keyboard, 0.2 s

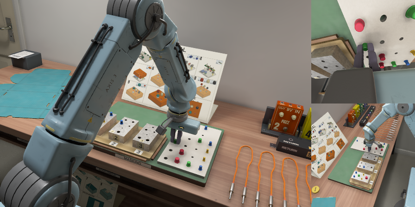R 100 536 744, 0 100 1, 92 0 -40, 10. Base. Camera 1441, 3 47 88, 100 -6 0

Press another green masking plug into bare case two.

> x10
